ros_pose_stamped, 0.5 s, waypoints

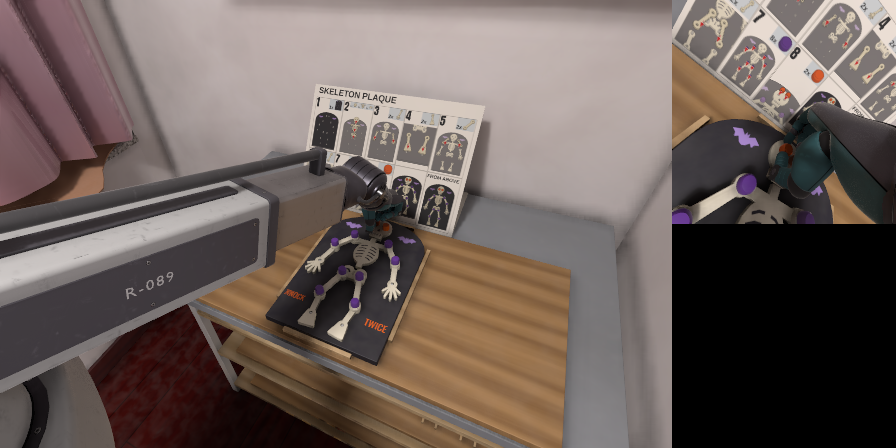R 722 122 802, 0 -1 -100, 94 34 -1, 0, tips 18 33 104, 18 61 104, 6 35 82, -8 30 74, -17 32 66. Base. Camera 228 -307 1382, 49 57 -66, 72 -69 -6
pose: {position: {x: 0.7222, y: 0.1217, z: 0.8022}, orientation: {x: -0.573, y: -0.820, z: 0.003, w: 0.000}}
gripper: {position: 0.0000}
thumb: {thumb_x: 0.0177, thumb_y: 0.0334, thumb_z: 0.1037}
index: {index_x: 0.0185, index_y: 0.0610, index_z: 0.1040}
middle: {middle_x: 0.0063, middle_y: 0.0347, middle_z: 0.0819}
ring: {ring_x: -0.0083, ring_y: 0.0302, ring_z: 0.0738}
little: {little_x: -0.0175, little_y: 0.0316, little_z: 0.0659}
base: {forward: 0.0000, left: 0.0000, turn_left: 0.000}

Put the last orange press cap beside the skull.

pose: {position: {x: 0.7222, y: 0.1218, z: 0.7969}, orientation: {x: -0.573, y: -0.820, z: 0.003, w: 0.000}}
gripper: {position: 0.0005}
thumb: {thumb_x: 0.0176, thumb_y: 0.0340, thumb_z: 0.1032}
index: {index_x: 0.0184, index_y: 0.0594, index_z: 0.1033}
middle: {middle_x: 0.0062, middle_y: 0.0345, middle_z: 0.0821}
ring: {ring_x: -0.0086, ring_y: 0.0302, ring_z: 0.0732}
little: {little_x: -0.0169, little_y: 0.0319, little_z: 0.0669}
base: {forward: 0.0002, left: -0.0001, turn_left: 0.000}
